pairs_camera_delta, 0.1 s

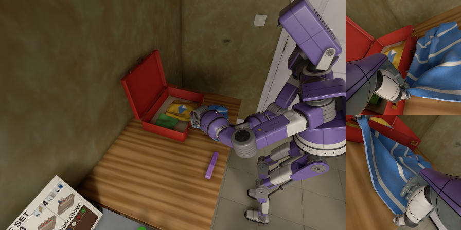R 337 140 1288, 2 69 72, -22 -70 67, 42, tips 15 18 124, 21 75 125, 4 75 125, -12 76 121. L 149 62 1256, 3 74 67, 19 66 -73, 1, tips 15 -37 126, 21 -52 126, 4 -53 125, -13 -47 122. Base. Camera 1009, -3 -74 -67

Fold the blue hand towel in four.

R: position x=+0 y=+1 z=+1 rotation rx=-0.1 ry=+0.0 rz=-0.1 grip=-1 thumb thumb_x=+0 thumb_y=+0 thumb_z=+0 middle middle_x=+0 middle_y=+0 middle_z=+0 | L: position x=+0 y=+0 z=+0 grip=-1 thumb thumb_x=+3 thumb_y=-29 thumb_z=-12 index index_x=-1 index_y=+17 index_z=-7 middle middle_x=+1 middle_y=+7 middle_z=-4 ring ring_x=+0 ring_y=+0 ring_z=+0
